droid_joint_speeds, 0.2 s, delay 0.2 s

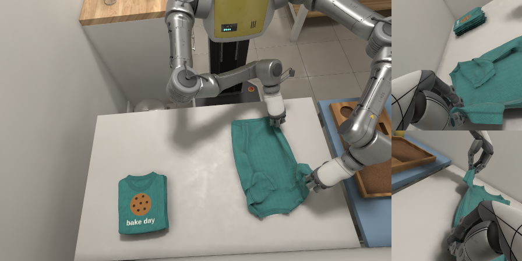R joints 84 23 -96 123 36 -86 129, 502 118 43, 0 16 -99, 100 0 0, 0, tips 19 53 130, 27 64 136, 6 62 134, -11 57 132. L joints 85 47 -86 69 120 -47 -36, 786 168 93, 0 1 -100, -43 90 0, 0, tips 19 -51 131, 28 -62 135, 7 -62 135, -11 -57 131. Torso joints 650. Base. Camera 964 -202 938, -45 -4 -89, 8 99 -8

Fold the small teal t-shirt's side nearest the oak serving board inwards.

[-0.14, 0.20, 0.01, 0.14, -0.25, 0.13, 0.06, 1.00, 0.000, 0.000, 0.000, 0.000, 0.000, 0.000, 0.000, 0.000, 0.000, 0.000, 0.000, 0.000, 0.08, -0.13, 0.02, -0.01, -0.07, -0.02, 0.16, 1.00, 0.000, 0.000, 0.000, 0.000, 0.000, 0.000, 0.000, 0.000, 0.000, 0.000, 0.006, 0.000, 0.002, 0.000, 0.000, 0.00]
